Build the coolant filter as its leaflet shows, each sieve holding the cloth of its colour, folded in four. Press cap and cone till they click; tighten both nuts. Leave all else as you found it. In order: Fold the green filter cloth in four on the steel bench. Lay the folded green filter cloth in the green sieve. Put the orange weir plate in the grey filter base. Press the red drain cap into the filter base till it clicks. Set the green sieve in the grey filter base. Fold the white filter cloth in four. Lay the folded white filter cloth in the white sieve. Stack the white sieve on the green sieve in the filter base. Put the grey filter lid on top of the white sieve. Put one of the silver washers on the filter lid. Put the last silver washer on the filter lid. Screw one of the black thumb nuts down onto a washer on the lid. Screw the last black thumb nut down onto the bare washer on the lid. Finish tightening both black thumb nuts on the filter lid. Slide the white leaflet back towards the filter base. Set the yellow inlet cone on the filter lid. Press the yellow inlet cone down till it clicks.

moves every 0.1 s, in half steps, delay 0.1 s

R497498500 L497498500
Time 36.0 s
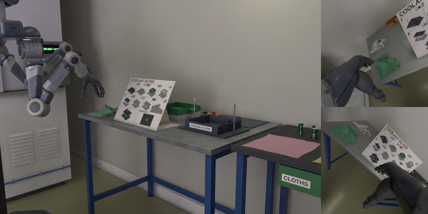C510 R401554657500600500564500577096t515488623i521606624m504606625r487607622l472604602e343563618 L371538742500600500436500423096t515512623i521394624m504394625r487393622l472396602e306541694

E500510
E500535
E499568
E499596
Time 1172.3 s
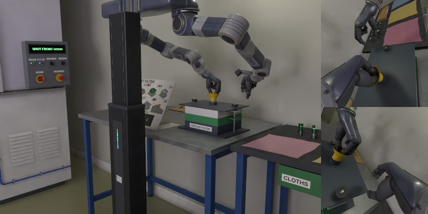C510 R609550634500591542499458591045t514516624i524577625m506576625r490540566l478539560e568476541 L569555649499600499401499513000t513456623i517448625m504453623r490458557l478459552e511492725

Lr500499498
hold
hold
L498506503
L498508503
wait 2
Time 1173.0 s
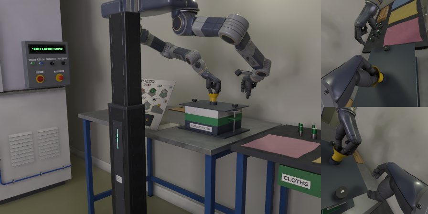C510 R609550634500591542499458591045t514516624i524577625m506576625r490540566l478539560e568476541 L570555649499600499401499513000t513456623i518449625m504453623r490457556l478458551e511492725

L496510505
L496514505
hold
L495512503
hold
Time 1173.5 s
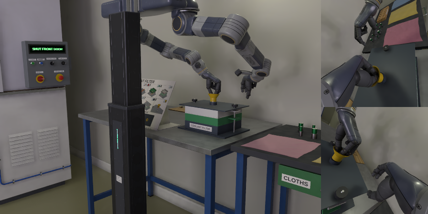C510 R609550634500591542499458591045t514516624i524577625m506576625r490540566l478539560e568476541 L570555649500600499401500513000t513456623i518449625m504454622r490457556l478458551e511493725

hold
L495514503
L495516503
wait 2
L493514502499498502500
L493514499
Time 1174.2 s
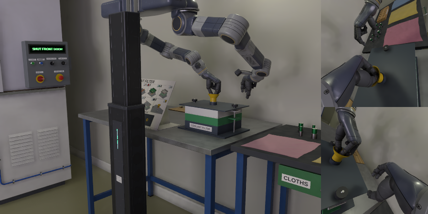C510 R609550634500591542499458591045t514516624i524577625m506576625r490540566l478539560e568476541 L570555649500600500401500513000t513456623i518450625m504454622r490457556l478458551e511493725

L494514498
L492514497m501508496
hold
hold
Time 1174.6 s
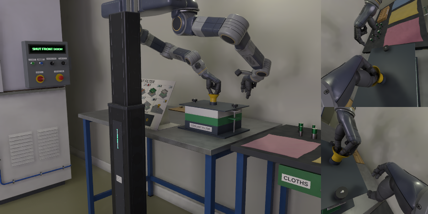C510 R609550634500591542499458591045t514516624i524577625m506576625r490540566l478539560e568476541 L570555649500600500401500513000t513457623i518449625m504454622r490457556l478458551e511493724

hold
L491514498503500500500
L490516497505500497500e503504492
L490516497505500494500e505504491
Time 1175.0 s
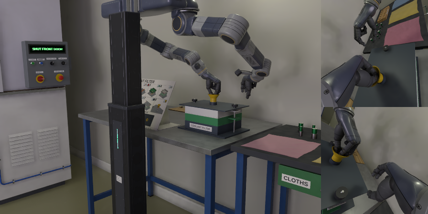C510 R609550634500591542499458591045t514516624i524577625m506576625r490540566l478539560e568476541 L570555649502600502401502513000t513456623i518449625m504454622r490457556l478458551e511493724

L490516497505500494500
L491516498504500498500
hold
L493516499
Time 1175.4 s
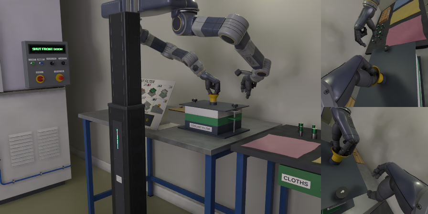C510 R609550634500591542499458591045t514516624i524577625m506576625r490540566l478539560e568476541 L569555648507600506401506513000t513456623i518450625m504454622r490457556l478458551e512493723

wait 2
L493520499
L493522499
L493522499
hold
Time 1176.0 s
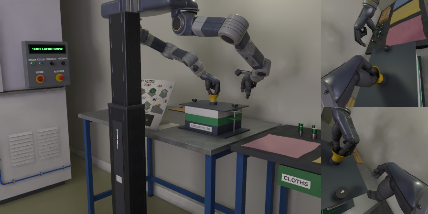C510 R609550634500591542499458591045t514516624i524577625m506576625r490540566l478539560e568476541 L569556649507600506401506513000t513457623i518450625m504454622r490457556l478458551e512493723

hold
L494516498
L494512498
L494508501
L494504501
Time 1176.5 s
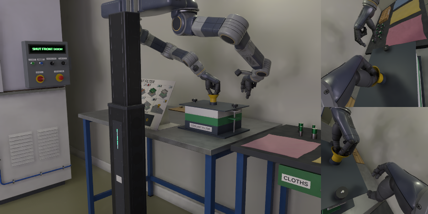C510 R609550634500591542499458591045t514516624i524577625m506576625r490540566l478539560e568476541 L569556649506600506401506513000t513457623i518450625m504454622r490457556l478458551e513493722

L494500501
L494496501
L497492500496500502500
L499488502495500503500i501515493
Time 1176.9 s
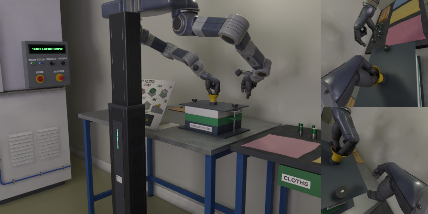C510 R610550634500591542499458591045t514516624i524577625m506576625r490540566l478539560e568476541 L569555649505600506401505513000t513456623i518449625m503453623r490457556l478458551e512493723

L498486503495500503500
L498484503498500503500
L500480503498500503500
L500476503496500505500i498514494
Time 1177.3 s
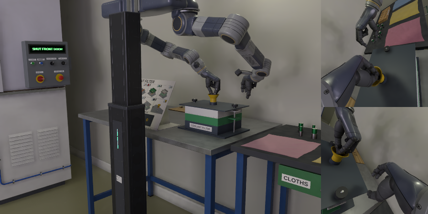C510 R609550634500591542499458591045t514516624i524577625m506576625r490540566l478539560e568476541 L569553649503600502401502513000t514455623i522450625m503454623r490457556l478458551e512492724

L499476504496500505500t504480491i498512495m502507496r499499499l500499499e501482508
L499476504495500503500t502489495i499507497m502503498r499499498l500499498e502482507
L499484502t500500499i499503499m501498501
Lt498503500i500502499m499497502r500499500l501500500
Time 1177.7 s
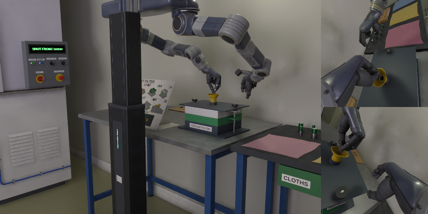C510 R610550634500591542499458591045t514516624i524577625m506576625r490540566l478539560e568476541 L570547650499600499401499512000t516454622i524448626m506454623r490456555l478457550e512488726

Lt498503500m499497502r500501503l501501502
L496500499r500502504l501502504
Lt499502500i500502500r500502504
Lr500501503l501501503
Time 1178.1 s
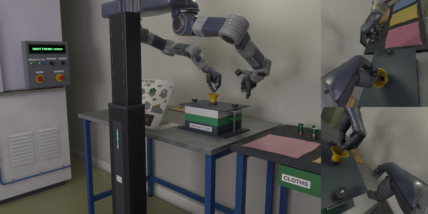C510 R610550634500591542499458591045t514516624i524577625m506576625r490540566l478539560e567476541 L570547650499600499401499513000t516456622i524448626m505453624r490458557l478459552e512488726

Lt499506501i501498501m499494502
Lt498522504i502482503m500479505r500500502l501501503
Lt498539502i503463502m500463504r500500504l500501504
Lt500540500i499460499m501464500l500501504
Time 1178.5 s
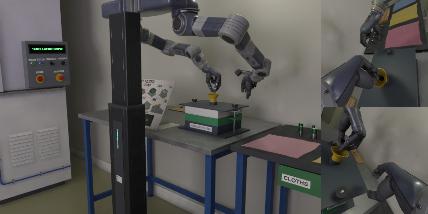C510 R610550634500591542499458591045t514516624i524577625m506576625r490540566l478539560e567476541 L570547650499600499401499513003t515463624i526445627m504446626r490458560l479460555e512488726

Li499473498m501475498r500500503l500500504
Li498483497m501485498r500500502l500500502
Li499488497m501492499
Lt500501500r500501501
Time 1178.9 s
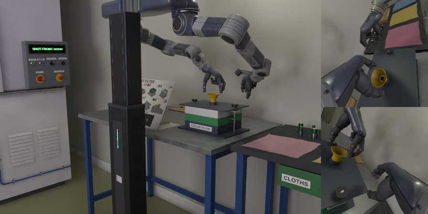C510 R610550634500591542499458591045t514516624i524577625m506576625r490540566l478539560e567476541 L570547650499600499401499513077t515501624i525411629m505409627r490459564l478461559e512488726

Li500493497m500499499r500501501
Lt500499501i500495498m500500499
Li500496498
Li500496498
Li500496498
L497504500i500496498
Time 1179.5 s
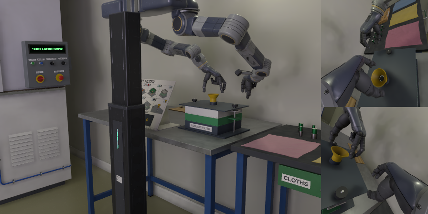C510 R610550634500591542499458591045t514516624i524577625m506576625r490540566l478539560e567476541 L570547650499600499401499513081t515502625i524406628m506405625r490460566l478461559e512488726

L497516500i500496498
L496524502i501496498
L496526502i501496498
L497520500i501496498
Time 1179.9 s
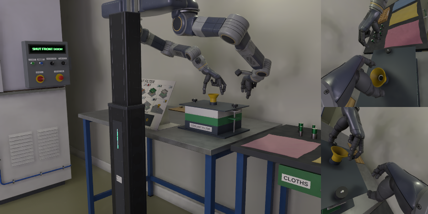C510 R610550634500591542499458591045t514516624i524577625m506576625r490540566l478539560e567476541 L570551650499600499401499513081t515501625i524406628m506405625r490460566l478461559e511491726

L497508500i500496498
Li500496498
Li500496498
Li500495498
Lt500496500i500495498m500505500
Li500495498
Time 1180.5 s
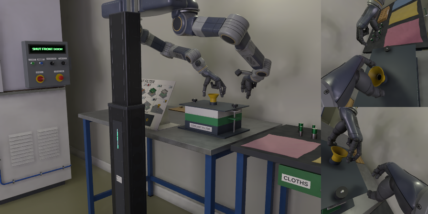C510 R610550634500591542499458591045t514516624i524577625m506576625r490540566l478539560e567476541 L570553650499600499401499513081t515501625i523406628m506405625r490460566l478461559e511492726

Li500495498m500505500
Lt500497500m500505500
Lt500497500i501495498m500505500
Lt500497500i501493498m501505500
